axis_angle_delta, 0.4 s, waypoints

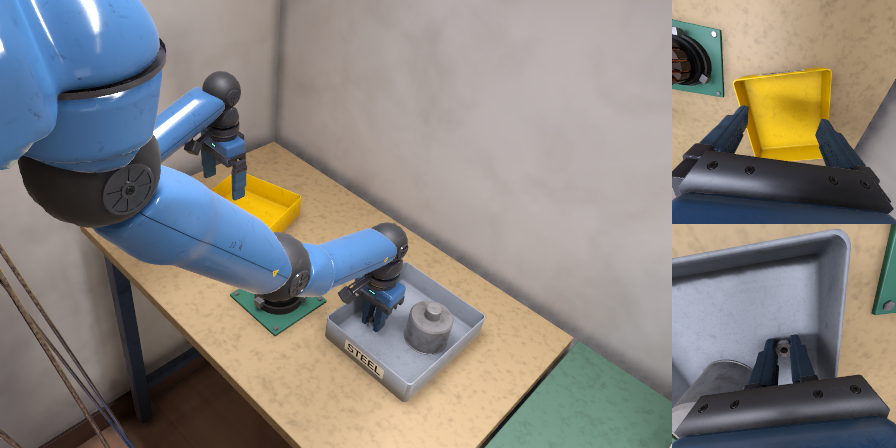R 616 -185 880, 4 0 -100, -5 100 0, 20. L 544 230 1032, 0 0 -100, 0 100 0, 94. Base. Camera -97 -648 1810, 59 50 -63, 70 -71 10

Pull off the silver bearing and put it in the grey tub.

right position: 0.0 -0.1 0.0; rotation: 0.34 0.70 0.63 0.1; gripper: 3.1
left position: 0.0 0.0 0.0
base: 0.0 0.0 0.0
